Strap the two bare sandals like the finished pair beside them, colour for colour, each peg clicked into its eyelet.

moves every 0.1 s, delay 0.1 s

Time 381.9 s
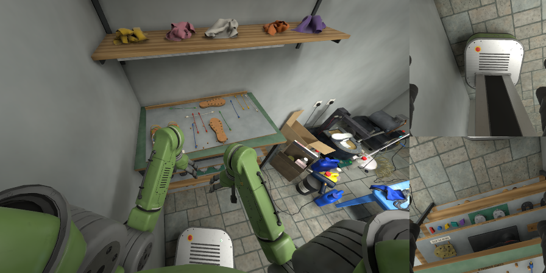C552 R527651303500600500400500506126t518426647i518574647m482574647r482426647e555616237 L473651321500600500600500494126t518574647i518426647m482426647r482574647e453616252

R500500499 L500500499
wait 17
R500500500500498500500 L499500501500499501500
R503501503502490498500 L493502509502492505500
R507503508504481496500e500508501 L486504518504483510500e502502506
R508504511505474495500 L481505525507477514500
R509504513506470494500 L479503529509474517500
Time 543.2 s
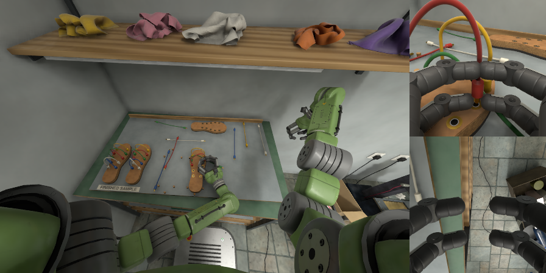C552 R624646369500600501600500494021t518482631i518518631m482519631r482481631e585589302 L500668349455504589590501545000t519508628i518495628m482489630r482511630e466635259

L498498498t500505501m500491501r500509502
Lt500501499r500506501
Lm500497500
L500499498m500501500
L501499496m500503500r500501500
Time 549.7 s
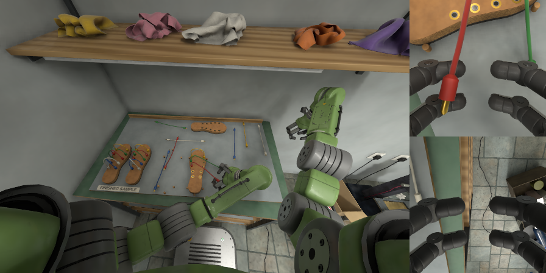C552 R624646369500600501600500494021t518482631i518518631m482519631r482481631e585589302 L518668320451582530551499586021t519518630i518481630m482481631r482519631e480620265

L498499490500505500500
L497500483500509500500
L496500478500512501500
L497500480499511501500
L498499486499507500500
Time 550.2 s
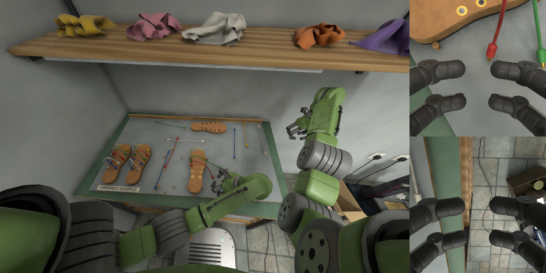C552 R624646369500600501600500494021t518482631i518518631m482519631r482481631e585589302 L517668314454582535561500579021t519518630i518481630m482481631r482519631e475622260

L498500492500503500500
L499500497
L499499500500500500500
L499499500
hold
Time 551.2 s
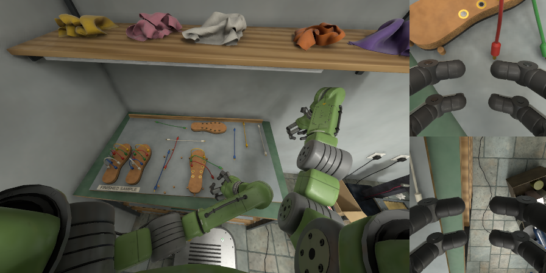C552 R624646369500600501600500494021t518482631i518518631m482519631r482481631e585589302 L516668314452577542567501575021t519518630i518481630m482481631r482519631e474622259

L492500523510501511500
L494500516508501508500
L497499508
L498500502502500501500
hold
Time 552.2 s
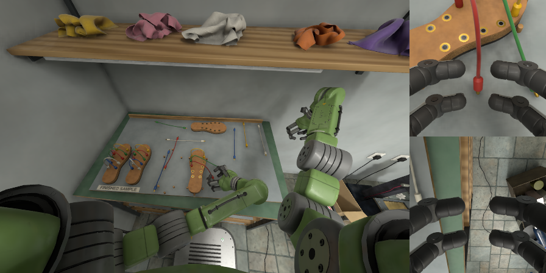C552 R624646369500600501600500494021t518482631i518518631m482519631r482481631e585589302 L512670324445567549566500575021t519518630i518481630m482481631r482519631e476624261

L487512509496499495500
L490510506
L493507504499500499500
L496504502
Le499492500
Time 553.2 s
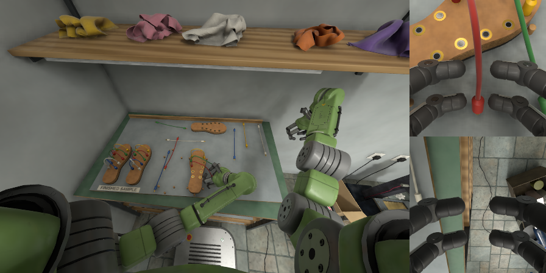C552 R624647369500600501600500494021t518482631i518518631m482519631r482481631e585590302 L507676329448573545565500576020t519517630i518482630m482482631r482518631e473627262

Lt500496500i500505500m500505500r500495500
Lt500497500i500505500m500505500r500495500
Li500505500m500505500r500495500
Lt500497500i500505500m500500499r500500499
Lt500497500i500505500m500500499r500500499
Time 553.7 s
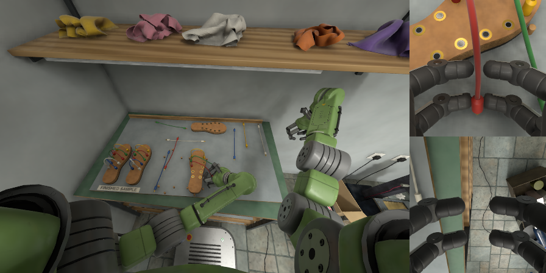C552 R624647369500600501600500494021t518482631i518518631m482519631r482481631e585590302 L507676329448573545565500576007t519512630i518489630m482488631r482512632e473627262

Lt500496500i500505500
Lt500496500i500505500
Lt500496500
Lt500496500
Lt500499498i500503497m500504498r500496498
Li500503497
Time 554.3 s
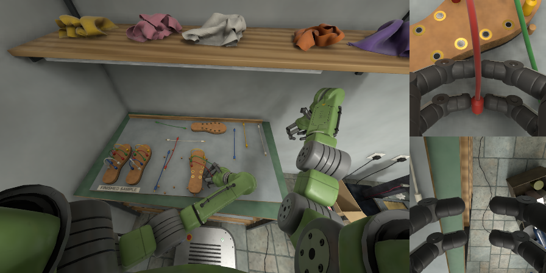C552 R624647369500600501600500494021t518482631i518518631m482519631r482481631e585590302 L507676329448573545565500576000t519507631i518494631m482487631r482513631e473627262

Lt500499498i500505497m500505498r500495498
Lm500504499
Li500504499
Li500503499
Lt500501500i500499499m500501499r500499499
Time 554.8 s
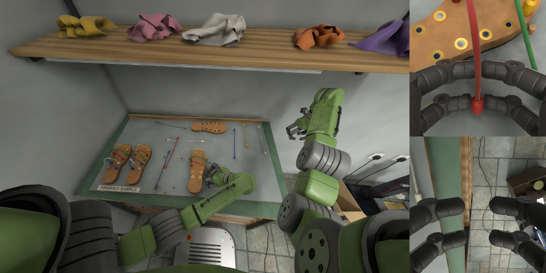C552 R624647369500600501600500494021t518482631i518518631m482519631r482481631e585590302 L507676329448573545565500576000t519508630i518495630m482488630r482512630e473627262

Lt500507500i500492500m500497500r500503500
Lt500510500i500487500m500494500r500506500
Lt500509500m500494500r500506500
hold
Lr500502500
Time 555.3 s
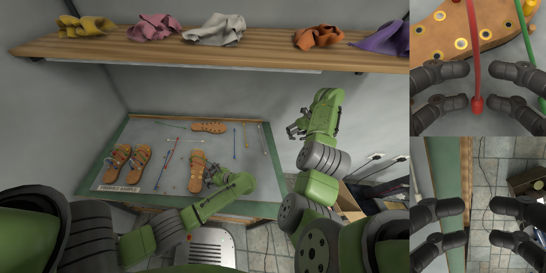C552 R624647369500600501600500494021t518482631i518518631m482519631r482481631e585590302 L507676329448573545565500576018t519517630i518484630m482483631r482517630e473627262

hold
Li500499500
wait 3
L499499498
L501496497
L504492494
L509486491
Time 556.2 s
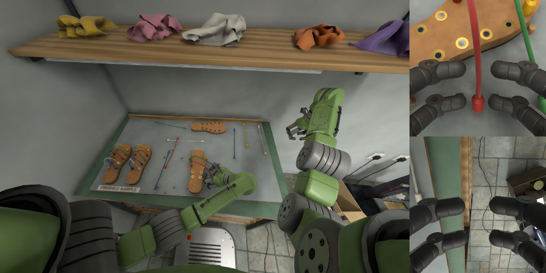C552 R624647369500600501600500494021t518482631i518518631m482519631r482481631e585590302 L508675328448573545565500576021t519518630i518482631m482481631r482519631e473626262

L512482489
L510484490
L506489493
L502495496
hold
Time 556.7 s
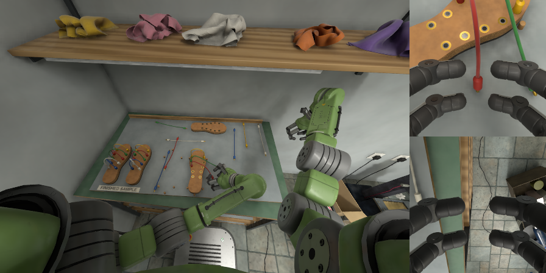C552 R624647369500600501600500494021t518482631i518518631m482519631r482481631e585590302 L512668324448573545565500576021t519518630i518481631m482481631r482519631e475622262

hold
hold
L497502501
L495505503
L492509505501499500500
L490512507
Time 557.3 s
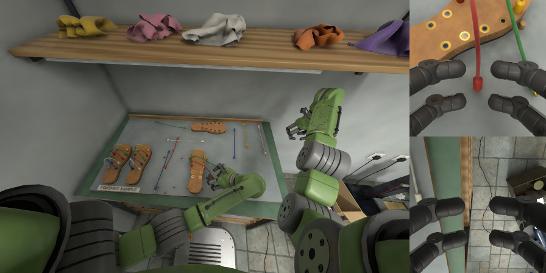C552 R624647369500600501600500494021t518482631i518518631m482519631r482481631e585590302 L512669324448573544565500576021t519518630i518481631m482481631r482519631e475623262

L490513507
L491512506
L493508505
L495505503
hold
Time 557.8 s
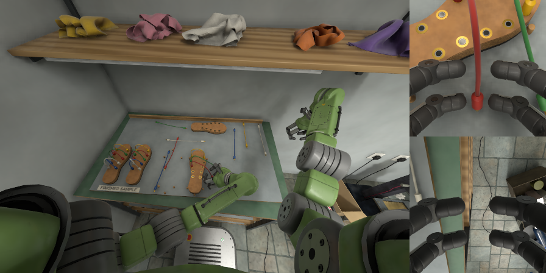C552 R624647369500600501600500494021t518482631i518518631m482519631r482481631e585590302 L508675328447572545564500576021t519518630i518481631m482481631r482519631e473626262

hold
hold
Lt500495500i500505500m500505500r500495500
hold
Li500505500m500505500r500495500
Lt500497500i500505500m500505500r500495500
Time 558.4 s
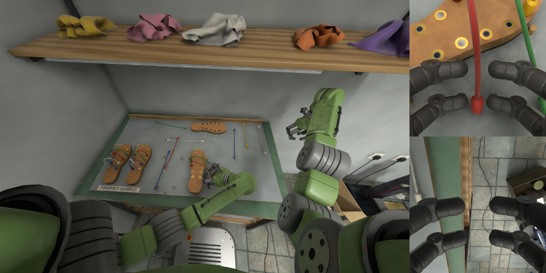C552 R624647369500600501600500494021t518482631i518518631m482519631r482481631e585590302 L507676328448572545565500576015t519515630i518484631m482484631r482516631e473627262

Li500505500m500505500r500495500
Lt500497500i500505500m500505500r500495500
Lt500497500i500505500m500500499r500500499
Lt500496500i500505500r500501499
Lt500496500i500505500
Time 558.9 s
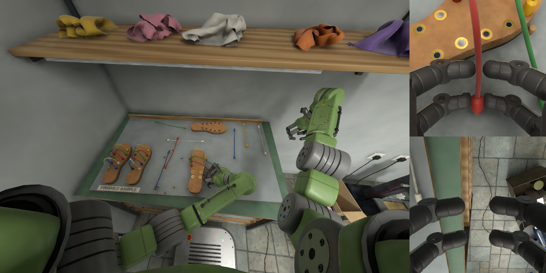C552 R624647369500600501600500494021t518482631i518518631m482519631r482481631e585590302 L507676328448572545565500576004t519511630i518491631m482488632r482512632e473627262

Lt500496500
Lt500496500
Lt500500499m500501499r500498499
Lt500500498i500504497m500503498r500496498
Lm500503499
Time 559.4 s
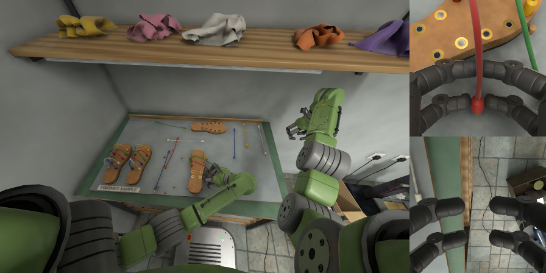C552 R624647369500600501600500494021t518482631i518518631m482519631r482481631e585590302 L507676328448572545565500576000t519507631i518494632m482487630r482514631e473627262

Lt500498499i500504498m500504499
Lr500497499
hold
Lt500499499i500502498m500502499r500498499
Lt500504500i500496500m500499500r500501500
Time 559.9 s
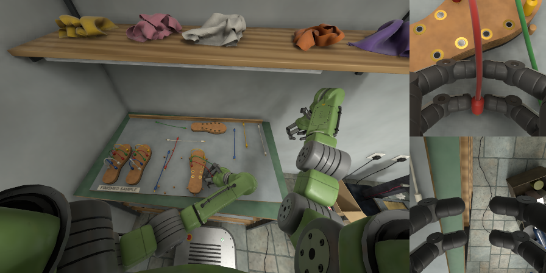C552 R624647369500600501600500494021t518482631i518518631m482519631r482481631e585590302 L507676328448572545565500576000t519508630i518495631m482488630r482513630e473627262

Lt500509500i500489500m500495500r500505500
Lt500510501i500487500m500494500r500506500
Lt500507500m500494500
Li500494500m500497500
hold
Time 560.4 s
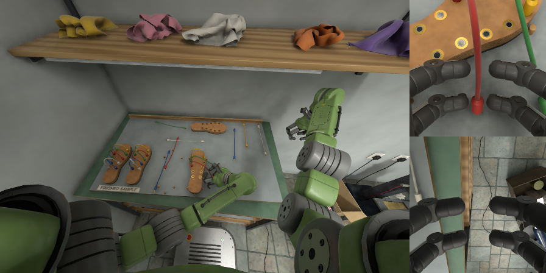C552 R624647369500600501600500494021t518482631i518518631m482519631r482481631e585590302 L507676328448572545565500576018t519518631i518484630m482483630r482518630e473627262

hold
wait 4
L500497498
L503494495
L507489492
L510484489
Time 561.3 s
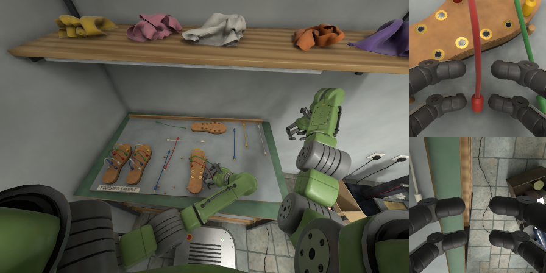C552 R624647369500600501600500494021t518482631i518518631m482519631r482481631e585590302 L508675328448573545565500576021t519519630i518482631m482482630r482519630e473626262

L511483490
L508487492
L504492495
hold
hold
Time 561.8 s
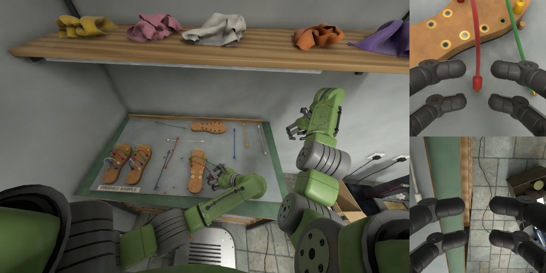C552 R624647369500600501600500494021t518482631i518518631m482519631r482481631e585590302 L513669324448572545565500576021t519519630i518482631m482482630r482519630e476622262

hold
L502497500499496499500
L506493503499492497500
L512487507498486495500
L516484509497482494500
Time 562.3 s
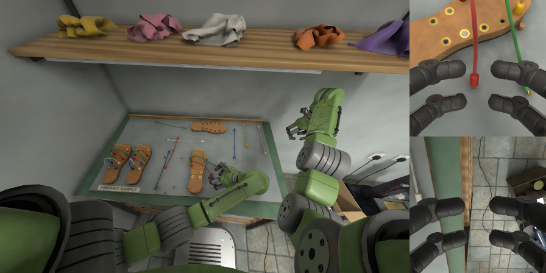C552 R624647369500600501600500494021t518482631i518518631m482519631r482481631e585590302 L515667325446574540559499581021t519519630i518482631m482482630r482519630e479621264

L516487512496479493500
L510495513496478494500
L500506511497483495500
L492513508498490496500
L489514504499496498500
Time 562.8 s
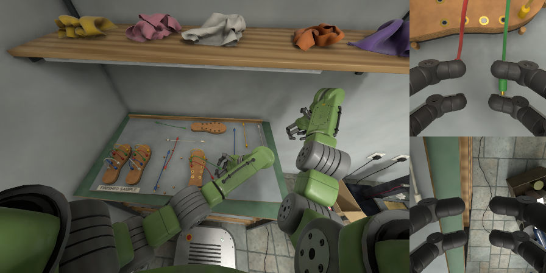C552 R624647369500600501600500494021t518482631i518518631m482519631r482481631e584590301 L519665330444581516529500596021t519519630i518482631m482482630r482519630e490612275

L491510501
L495505499
L498502499
hold
hold
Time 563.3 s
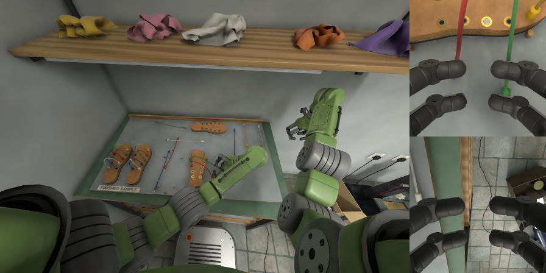C552 R624647369500600501600500494021t518482631i518518631m482519631r482481631e585590302 L517669331444582515527501596021t519519630i518482631m482482630r482519630e489616277

L497499493504507506500
L495499487507514511500
L495499483508518515500
L496499483508519516500
L496500483508519516500
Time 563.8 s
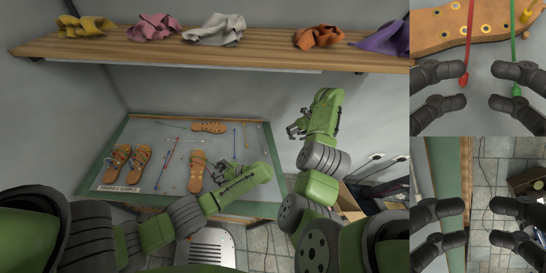C552 R624647369500600501600500494021t518482631i518518631m482519631r482481631e585590302 L515669327437570533545498589021t519519630i518482631m482482630r482519630e487618270

L496500485508517514500
L497500491505511509500
L498500496
hold
hold
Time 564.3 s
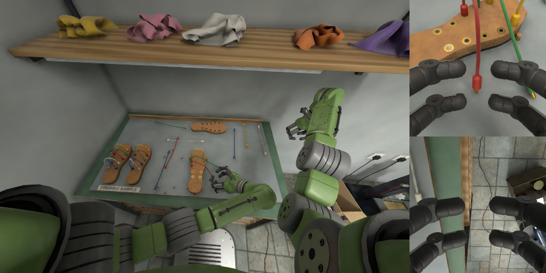C552 R624647369500600501600500494021t518482631i518518631m482519631r482481631e585590302 L514668323435556552562500578021t519519630i518482631m482482630r482519630e484621263

Re501501501 L497501501e501495501
L494504503501500501500
L490507505502500502500
L488510507502500502500
L488510508502500502500
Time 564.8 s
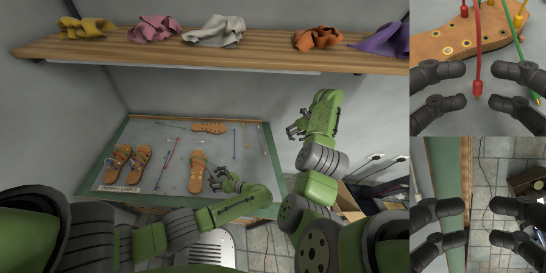C552 R624648369500600501600500494021t518482631i518518631m482519631r482481631e585591302 L512672325434554552562500578021t519519630i518482631m482482630r482519630e483622263

L488509507
L491506505
L495503503
hold
hold
